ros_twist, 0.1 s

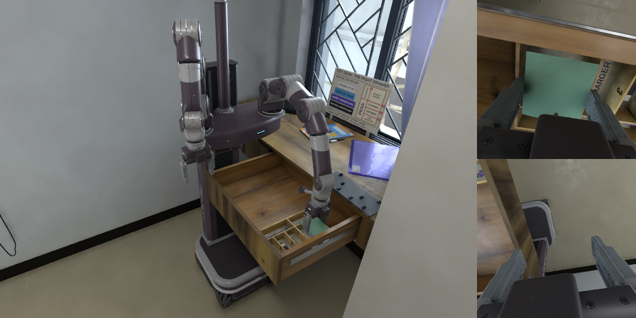R 256 -277 1065, 1 0 -100, 0 -100 0, 94. L 498 124 816, -2 0 -100, 1 -100 0, 87. Base. Camera 1100 -587 1696, -73 42 -54, 50 87 -1

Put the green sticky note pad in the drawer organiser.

right_twist: {linear: {x: 0.000, y: 0.000, z: 0.000}, angular: {x: 0.00, y: 0.00, z: 0.00}}
right_gripper: {position: 0.094}
left_twist: {linear: {x: -0.004, y: 0.001, z: -0.005}, angular: {x: 0.00, y: 0.00, z: 0.00}}
left_gripper: {position: 0.077}
cmd_vel: {linear: {x: 0.000, y: 0.000}, angular: {z: 0.00}}
